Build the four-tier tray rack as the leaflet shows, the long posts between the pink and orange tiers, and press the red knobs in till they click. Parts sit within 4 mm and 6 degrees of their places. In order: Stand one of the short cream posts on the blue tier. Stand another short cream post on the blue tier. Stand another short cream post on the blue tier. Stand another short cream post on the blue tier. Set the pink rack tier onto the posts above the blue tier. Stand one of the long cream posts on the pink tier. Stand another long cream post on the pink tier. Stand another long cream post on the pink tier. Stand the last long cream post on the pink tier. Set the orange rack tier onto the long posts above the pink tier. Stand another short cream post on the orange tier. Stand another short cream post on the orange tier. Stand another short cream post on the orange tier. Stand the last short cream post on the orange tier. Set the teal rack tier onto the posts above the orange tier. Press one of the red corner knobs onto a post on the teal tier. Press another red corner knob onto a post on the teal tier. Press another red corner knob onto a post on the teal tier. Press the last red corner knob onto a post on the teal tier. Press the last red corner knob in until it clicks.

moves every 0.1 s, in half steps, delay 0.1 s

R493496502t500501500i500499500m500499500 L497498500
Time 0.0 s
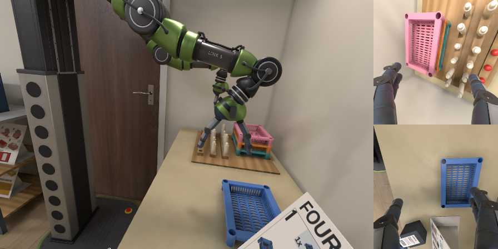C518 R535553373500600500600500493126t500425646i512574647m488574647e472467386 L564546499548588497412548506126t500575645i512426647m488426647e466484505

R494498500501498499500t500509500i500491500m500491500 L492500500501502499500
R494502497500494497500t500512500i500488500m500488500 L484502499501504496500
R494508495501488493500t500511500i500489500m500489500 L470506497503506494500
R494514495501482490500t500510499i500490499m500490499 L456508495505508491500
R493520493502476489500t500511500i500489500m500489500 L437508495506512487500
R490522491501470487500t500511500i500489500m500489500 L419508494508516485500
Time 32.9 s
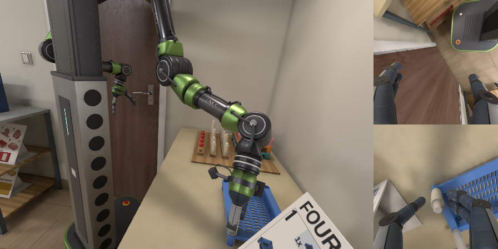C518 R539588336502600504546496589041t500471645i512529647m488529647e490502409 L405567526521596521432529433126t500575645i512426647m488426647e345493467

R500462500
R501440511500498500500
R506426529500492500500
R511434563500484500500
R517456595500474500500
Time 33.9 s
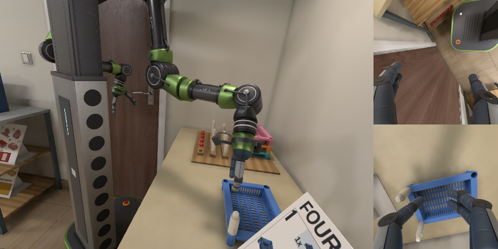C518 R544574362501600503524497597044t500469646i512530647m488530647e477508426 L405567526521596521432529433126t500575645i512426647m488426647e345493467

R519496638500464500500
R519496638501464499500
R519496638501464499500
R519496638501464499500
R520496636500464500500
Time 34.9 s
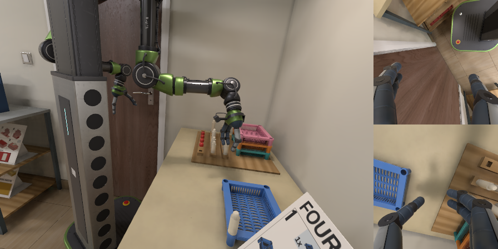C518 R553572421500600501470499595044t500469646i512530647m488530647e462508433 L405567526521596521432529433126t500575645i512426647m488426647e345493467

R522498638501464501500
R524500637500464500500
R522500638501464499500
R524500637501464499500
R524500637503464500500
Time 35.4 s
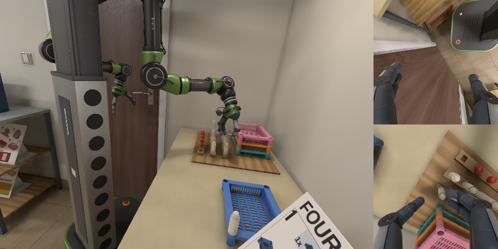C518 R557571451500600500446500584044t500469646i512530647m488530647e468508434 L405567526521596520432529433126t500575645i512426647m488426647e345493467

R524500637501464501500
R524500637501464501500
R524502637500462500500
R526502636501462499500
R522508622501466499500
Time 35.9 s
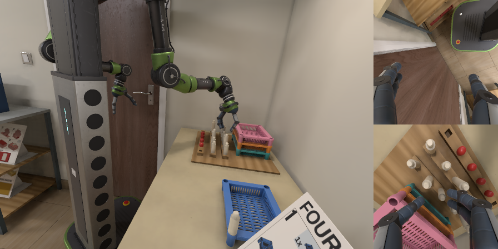C518 R563572481499600500425500566044t500469646i512530647m488530647e480507443 L405567526521596520432529433126t500575645i512426647m488426647e345493467

R520520601501474499500
R512528567500482500500
R506528535
R502520513
R499512501
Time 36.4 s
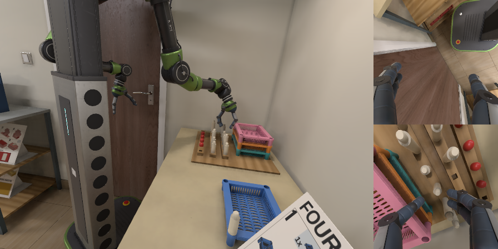C518 R567576501500600499414500551044t500469646i512530647m488530647e489504454 L405567527521596520432529433126t500575645i512426647m488426647e345493467

R499504499
hold
hold
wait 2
R498498496
hold
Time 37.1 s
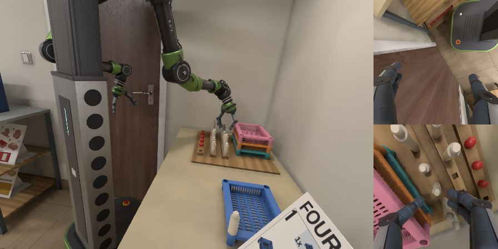C518 R567578501500600499414500551044t500469646i512530647m488530647e489503454 L405567527521596520432529433126t500575645i512426647m488426647e345493467

hold
hold
R499516499t500504500i500495500m500495500
R499536499t500504499i500497499m500497499
R499556499503500500500t500510497i500492498m500492498
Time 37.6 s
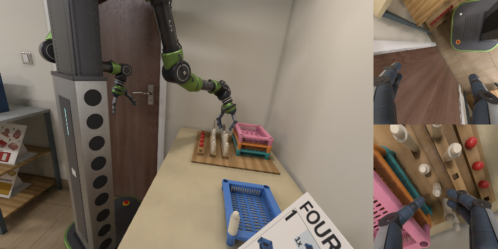C518 R567580501500600499414500551040t500471646i512528647m488528647e489503454 L405567526521596520432529433126t500575645i512426647m488426647e345493467

R499562499t500502500i500498500m500498500
R497552497t500507498i500494499m500494499
R497536497t500512497i500490498m500490498
R499518499t500498501i500501501m500501501
hold
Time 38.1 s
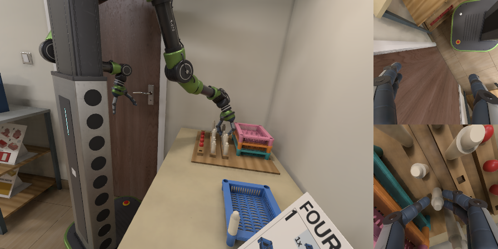C518 R567591501500600500414499551019t500483642i512519645m488519645e492502456 L405567527521596520432529433126t500575645i512426647m488426647e345493467

hold
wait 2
Ri500501500
Rt500508500i500491500m500491500
Rt500511500i500487500m500487500
Rt500512500i500487499m500487499
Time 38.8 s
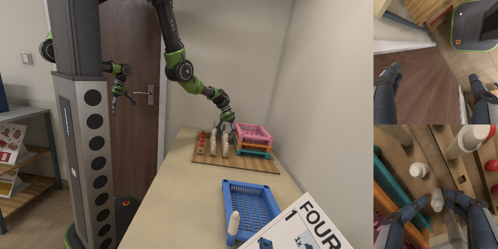C518 R567591501500600500414500551030t500476645i512523647m488523647e492502456 L405567526521596520432529433126t500575645i512426647m488426647e345493467

Rt500503499i500497499m500497499
Rt500508496i500493497m500494497
Rt500516492i500488494m500488494
Rt500520490i500484493m500484493
Rt500518492m500485494
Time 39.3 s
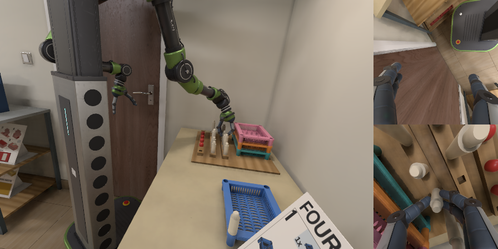C518 R567591501500600500414500551013t500484644i512515646m488514646e492502456 L405567526521596520432529433126t500575645i512426647m488426647e345493467

R499488499
R500472497i500484493
R498448493499500499500
R496422486
R494404468499502499500
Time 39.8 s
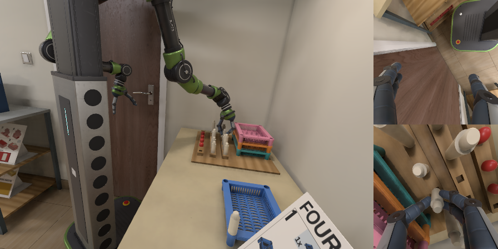C518 R567587501500600500414500551012t500485644i512515646m488513646e491503455 L405567527521596520432529433126t500575645i512426647m488426647e345493467

R494396446500504500500
R496402421500506500500
R500416401500506500500
R504434385500506500500
R509452376499506501500
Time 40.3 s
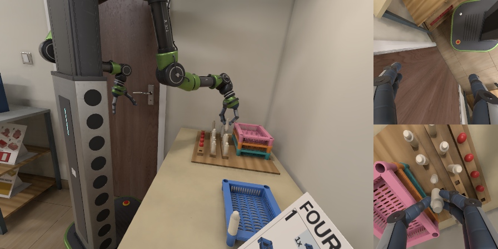C518 R566567489501600500415501553012t500485644i512515646m488513646e483506446 L405567526521596520432529433126t500575645i512426647m488426647e345493467

R513470369499506501500
R517484367499506501500
R518494366499506499500
R520504367499506499500
R521510369499506499500
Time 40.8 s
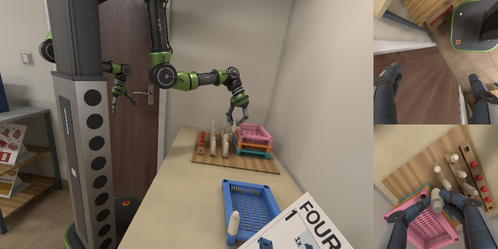C518 R570560461500600501418500557012t500485644i512515646m488513646e476508437 L405567526521596520432529433126t500575645i512426647m488426647e345493467

R524516368499506499500
R524518368499506499500
R524522368499506499500
R524526371499506499500
R524528371499506499500
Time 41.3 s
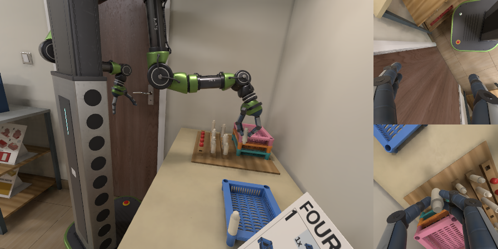C518 R575564432500600501420500560012t500485644i512515646m488513646e475508434 L405567526521596520432529433126t500575645i512426647m488426647e345493467

R524530371
R524532371499506499500
R526532373499506499500
R526532373499506499500
R522536385
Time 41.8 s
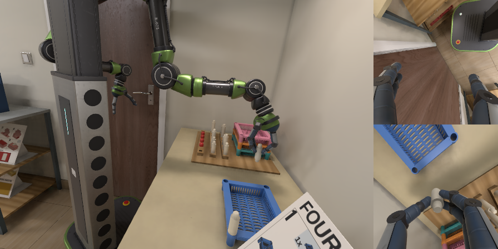C518 R581571404500600501423500564012t500485644i512515646m488513646e482507431 L405567526521596520432529433126t500575645i512426647m488426647e345493467

R516542407497504500500
R509544439
R505536467
R499522489
R499510499
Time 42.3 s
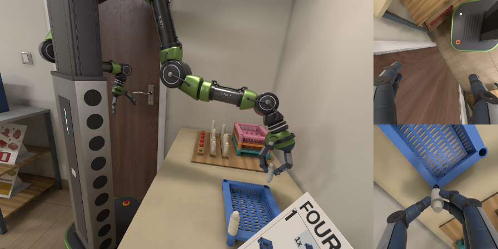C518 R584580386500600500425500566012t500485644i512515646m488513646e491505425 L405567526521596521432529433126t500575645i512426647m488426647e345493467

hold
hold
hold
hold
hold
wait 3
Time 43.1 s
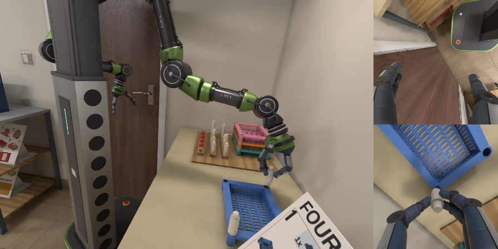C518 R584581386500600500425500566012t500485644i512515646m488513646e492505425 L405567526521596521432529433126t500575645i512426647m488426647e345493467

R497502503501500501500
R497508503503500503500i500483492
R499514504504502504500
R497518503
R499520501503500503500
R499522501
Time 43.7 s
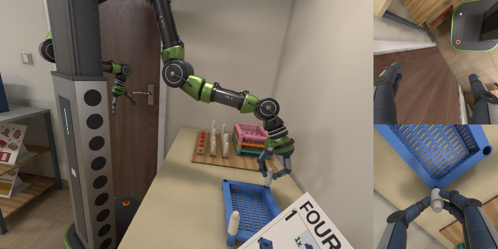C518 R584584386498600502425497566012t500485644i512514646m488513646e493504424 L405567526521596521432529433126t500575645i512426647m488426647e345493467

R500522500
R497522500
hold
hold
hold
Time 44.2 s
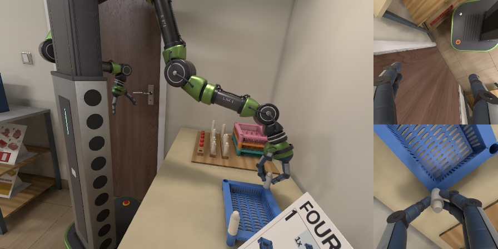C518 R584588386498600502425497566012t500485644i512514646m488513646e495503424 L405567526521596521432529433126t500575645i512426647m488426647e345493467

Rt500512495i500487495m500490496
Rt500504499i500495499m500496499
Rt500499500i500501500m500501500
Rt500498500i500502500m500502500
Rt500497500i500503500m500503500
Rt500496500i500504500m500504500
Rt500486501i500514500m500515500
Rt500488501i500512500
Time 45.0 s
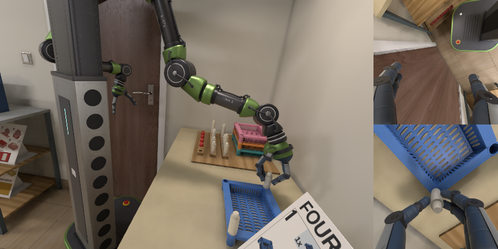C518 R584589386497600502425497566021t500480644i512519646m488518646e495503424 L405567526521596521432529433126t500575645i512426647m488426647e345493467

Rm500510500
hold
R499494501
R499476501
R497454503
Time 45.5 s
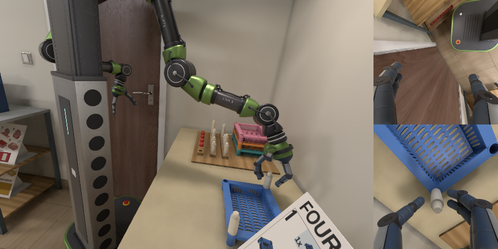C518 R584588386497600502425497566043t500469645i512530646m488529646e495503424 L405567526521596521432529433126t500575645i512426647m488426647e345493467

R494430513499502499500
R489422530
R479436565500506500500
R469460598500508500500
R463480620500510500500
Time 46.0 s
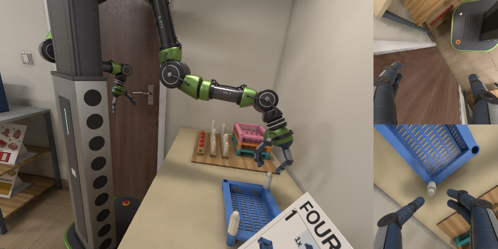C518 R583576391498600502426497567043t500469645i512530646m488530646e489505427 L405567526521596521432529433126t500575645i512426647m488426647e345493467

R463486628500510500500
R466488628500510500500
R466490628500510500500
R467490626500510500500
R469492628500510500500
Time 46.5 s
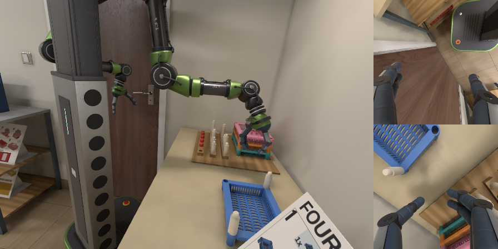C518 R576572418499600501431498572043t500469645i512530646m488530646e478508433 L405567526521596521432529433126t500575645i512426647m488426647e345493467

R470492629501510499500
R472496630501510499500
R475496630500510500500
R477498630500510500500
R479500631500508500500
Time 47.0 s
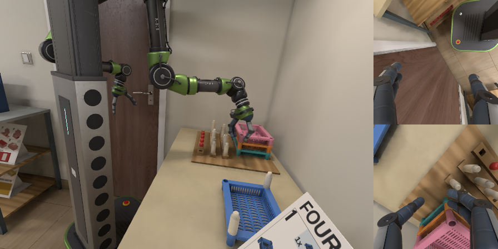C518 R569571449500600500437500578043t500469645i512530646m488530646e476508437 L405567526521596521432529433126t500575645i512426647m488426647e345493467

R480502630500508500500
R484504631500510500500
R486508627501510501500
R487520607501508501500
R492530581501506501500
